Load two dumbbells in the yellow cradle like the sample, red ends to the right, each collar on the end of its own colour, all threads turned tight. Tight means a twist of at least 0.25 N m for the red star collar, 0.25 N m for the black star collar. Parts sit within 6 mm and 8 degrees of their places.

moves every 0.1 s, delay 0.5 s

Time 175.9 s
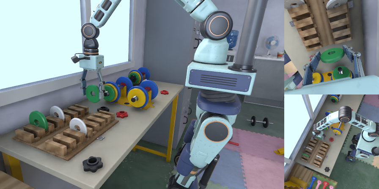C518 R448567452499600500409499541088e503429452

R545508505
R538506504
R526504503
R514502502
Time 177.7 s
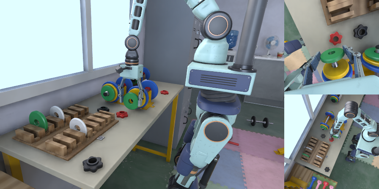C518 R489575458500600501409500541088e511421456

R505499510
R502498505
R501500502500500500514
hold
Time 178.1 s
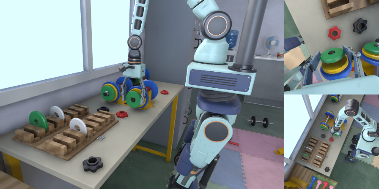C518 R492575465500600501409500541088e513420460

R500499500
hold
hold
hold
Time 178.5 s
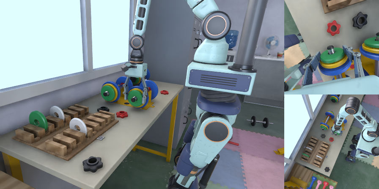C518 R493576468500600501409500541090e513421463

R500494499
R499486499
R499474497
R496465495
R486466488e524480483
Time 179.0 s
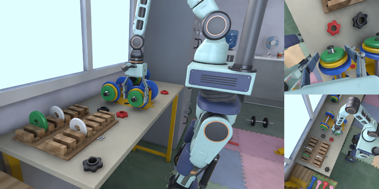C518 R493575468500600501409500541103e513420463

R474473480500500500500e512489479
R463485472e497499481
R458496470501500501507e485507483
R456501469e480511483
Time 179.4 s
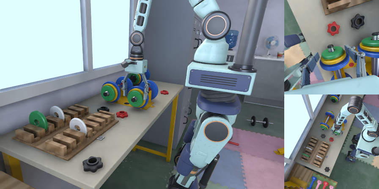C518 R493567467500600501409499541103e522413461

R457501468500499502500
R458500468
R458500469500500502500
R457501469
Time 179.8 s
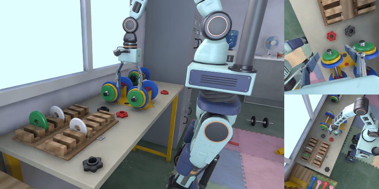C518 R481557458500600502409499541103e522412452

R457501469500500502500
R457500469500500502500
R457500469500500502500
R457501468500499502500
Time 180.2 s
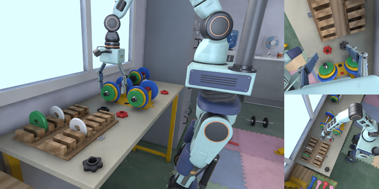C518 R462557444498600502409497541110e514418445

R457501468500499502500
R457500469500500503500
R457500469
R458501469501500502500
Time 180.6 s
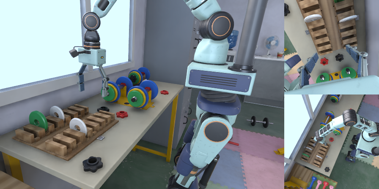C518 R443557430496600503409496541110e505426438

R458502470
R465510475500500502500
R473517481
R485517490
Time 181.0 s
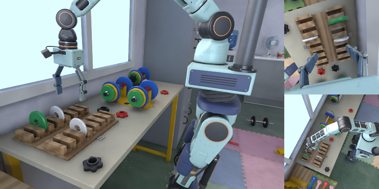C518 R424558416494600503409494540110e496439431

R494512496500499502500
R498507500
R499504501
hold
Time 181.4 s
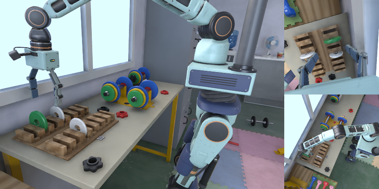C518 R409561405494600504409493540110e489457424

hold
R500500500
hold
hold
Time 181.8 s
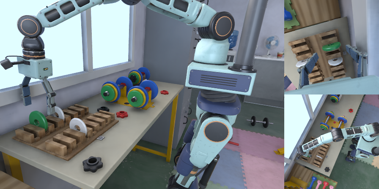C518 R406565403492600504409491540110e488461423

hold
R499506500
R499513500499501500500
R498524500
R498531501
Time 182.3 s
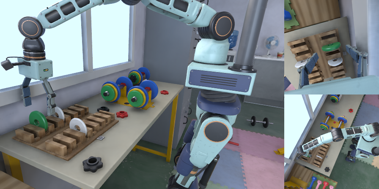C518 R406566403492600504409491540110e488461424

R498528500
R498518500
R499508500
hold
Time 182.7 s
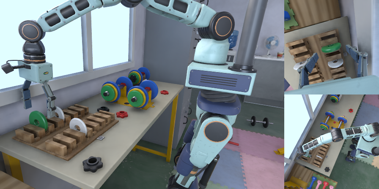C518 R405571403492600503409491541110e487465424

hold
R500499500500500500466
hold
hold
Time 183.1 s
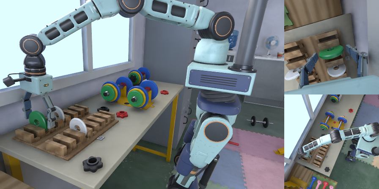C518 R405580403492600503409492540110e486472423

hold
hold
hold
hold
hold
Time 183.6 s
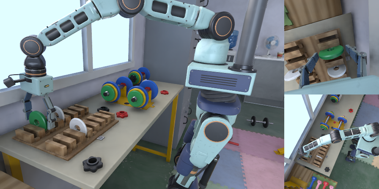C518 R405580403492600503409491540096e486472423

R500494500
R501485500
R500469500
R503456502
R510452510
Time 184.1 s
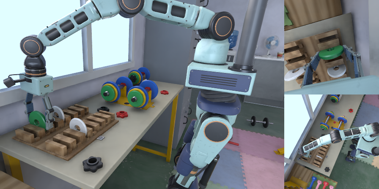C518 R405580403492600503409491540088e486472423

R519456519
R528469530
R533481537499500499500e519455519
R536491541499500498500
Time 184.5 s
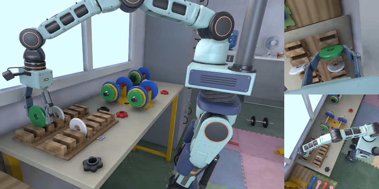C518 R405569403492600503409491540088e487463424

R536493540
R536495540500500498500
R536494540
R537495541
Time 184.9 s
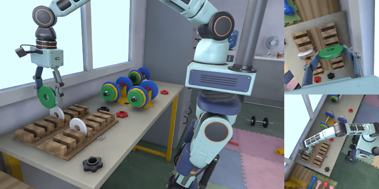C518 R416556415491600503409491540088e495441431

R537494541500500498500
R536494541
R536494541
R536495541500500499500
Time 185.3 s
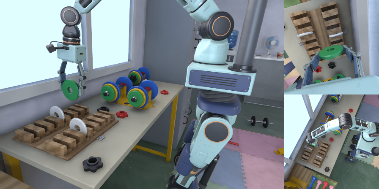C518 R432554433493600502409493540088e503428441

R536495541
R536495540500500498500
R536494540
R536494540499501499500
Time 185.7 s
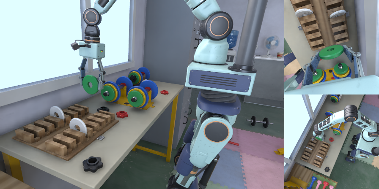C518 R448552451494600502409494540088e512419450

R536495541499501499500
R536495541
R536495540500500498500
R537495541
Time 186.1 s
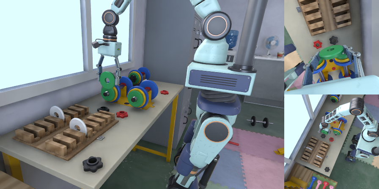C518 R463551468495600502409495540088e522413459

R535495541
R536495541500500499500
R536494541
R536495540500500499500e516497512
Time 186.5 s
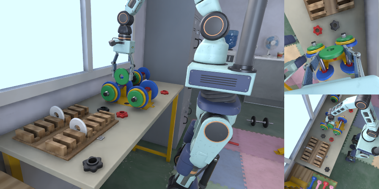C518 R479549486497600500409497541088e531410468

R537495540e514499512
R536496540500500499500e515501514
R536498540
R535507539500500499500
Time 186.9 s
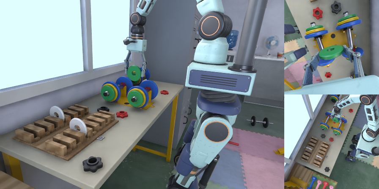C518 R495548504498600500409498541088e541408475

R532518534
R523533523500500499500
R513544511
R504548501
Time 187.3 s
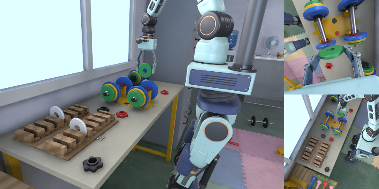C518 R511547521498600500409499541088e547408481

R499542496
R498528495
R498515496
R499506498
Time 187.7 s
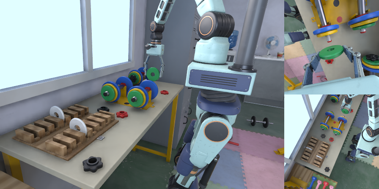C518 R521560532500600499409500541088e547416495

R500503499
hold
hold
hold
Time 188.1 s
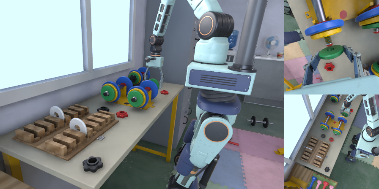C518 R521574531500600499409500541088e542424502

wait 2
R498497495
R496497490501500500500
R492497483
R490498478500500499500
R490498477
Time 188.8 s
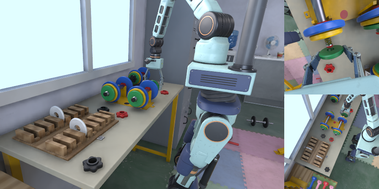C518 R521575531500600500409500541088e541425502

R493498485
R497498492
R499499497500500501515
hold
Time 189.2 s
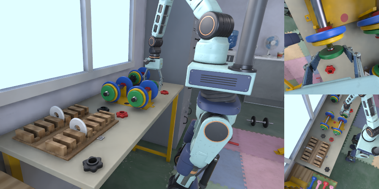C518 R518575524500600501409500541088e537424498

hold
hold
hold
hold
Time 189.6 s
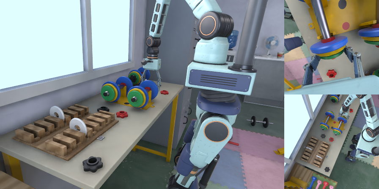C518 R516575520500600501409500541091e535423496

R500494501
R501487502
R501475503
R502466504500501500494
R505467507501507501500
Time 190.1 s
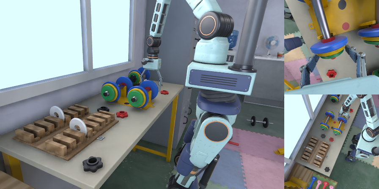C518 R516575520500600501409500541103e536423496

R510476511501515503500
R514490516501523505500
R517501519502529507493
R518506520502531508500
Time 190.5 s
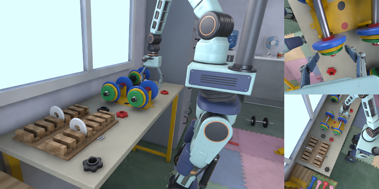C518 R516567521500600501409499541103e541416491

R519507520501532508500
R519507521500532509500
R518507521500531510493
R518507521499531510500
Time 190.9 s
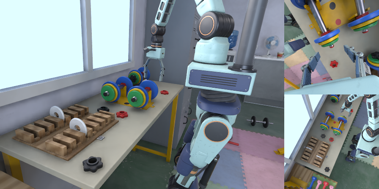C518 R521559526495600503423494563096e549412490

R518508521498531510500
R518508521497530511500
R519507521497530512495
R519506521496530512500
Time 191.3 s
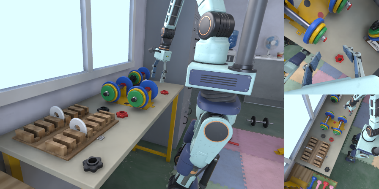C518 R529562535485598510462485591089e560414497

R517508520495529512500
R514516516496524511500
R511522512497518508500
R506519507498509505500
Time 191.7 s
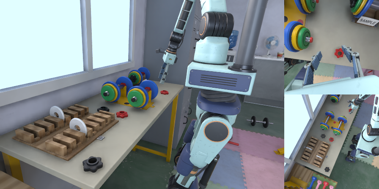C518 R537565544475596515510487599082e578419504

R501513502
R500508499500500500500
R500504499
R500502500
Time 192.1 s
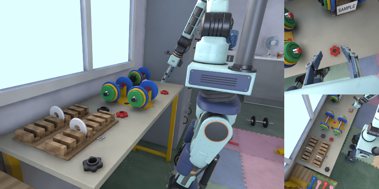C518 R544571552467592521549498587078e596430510

hold
hold
hold
hold
